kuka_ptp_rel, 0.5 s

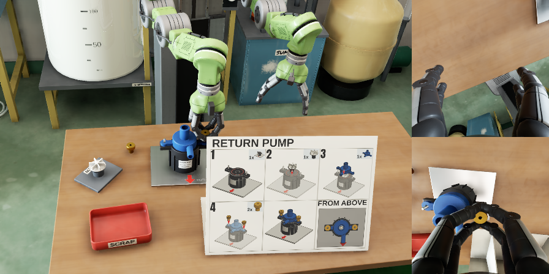R joints -2 16 69 28 59 -146 -22, 595 -183 989, 0 0 -100, 13 99 0, 0, tips 19 -3 146, 18 4 146, -18 6 146, -18 -6 146. L joints -9 -9 87 38 67 -149 128, 521 102 986, 2 -11 -99, -57 -82 8, 126, tips 18 74 147, 18 -74 147, -18 -74 147, -18 74 147. Torso joints 719. Base. Camera 1516 -556 1833, -70 29 -65, 33 94 5

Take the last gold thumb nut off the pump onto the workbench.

R: PTP_REL {A1 -0.03, A2 0.30, A3 -3.29, A4 3.90, A5 1.67, A6 -2.09, A7 -62.36}
R: SET_ring({ring_x 0.0, ring_y 1.4, ring_z -0.7})
L: PTP_REL {A1 -0.01, A2 -0.08, A3 -0.75, A4 0.58, A5 -0.46, A6 0.55, A7 -0.47}
SET_torso({t1 3.6})
